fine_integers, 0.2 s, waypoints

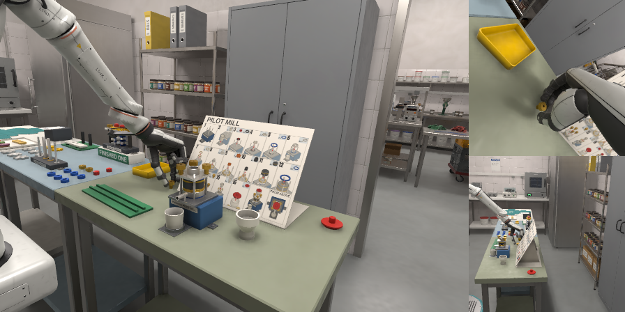R 641 81 36, 4 -31 -95, 99 12 0, 30, tips 21 41 177, 34 92 179, 9 92 178, -14 57 94, -31 56 84. Base. Camera 3 -631 371, 80 55 -25, 57 -82 5
64137,8118,3628,19213,21597,-3024,3045,2144,4062,17683,3400,9244,17858,878,9231,17811,-1378,5737,9390,-3056,5578,8415,0,0,0

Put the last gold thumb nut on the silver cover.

64137,8118,3028,19198,21582,-2975,3104,2098,4096,17654,3398,9329,17856,877,9315,17809,-1381,5705,9345,-3034,5578,8414,-2,2,0
